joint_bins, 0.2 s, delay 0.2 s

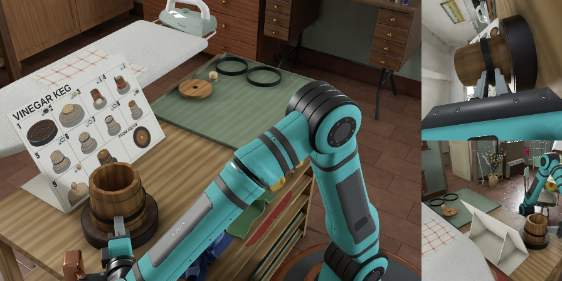R joints -66 16 114 -80 102 41, 500 464 78, 77 -64 0, 0 0 -100, 15. Camera -172 965 938, 49 -63 -60, -79 -62 0

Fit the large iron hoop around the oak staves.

128 128 128 128 128 128 0
